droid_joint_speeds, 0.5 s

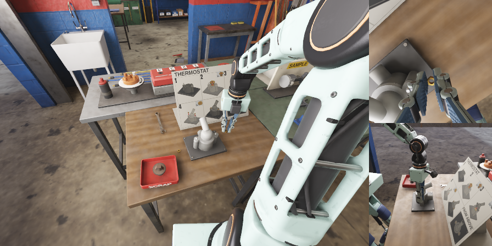R joints 27 17 21 111 -8 53 7, 459 -67 968, 1 0 -100, -15 -99 0, 12. Torso joints 321. Base. Camera 1 134 1459, 71 -1 -71, -2 -100 0

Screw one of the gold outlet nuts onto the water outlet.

[-0.13, -0.10, 0.06, -0.02, 0.04, 0.12, 0.16, 1.00, 0.000, 0.000, 0.000, 0.000]
